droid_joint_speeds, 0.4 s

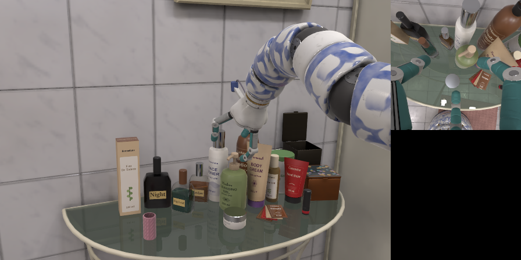R joints -6 5 -29 27 123 26 -75, 760 -1 982, 57 0 -82, -37 -90 -25, 84, tips 0 -55 146, 41 24 147, -41 24 147. Torso joints 739. Camera -9 441 1238, 89 -38 -25, -39 -92 1

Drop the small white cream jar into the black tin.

[0.16, -0.12, 0.04, -0.03, 0.35, -0.08, -0.34, 0.51, 0.000, 0.016, 0.000, -0.004, 0.000, 0.000, 0.004, 0.000, 0.000, -0.002]
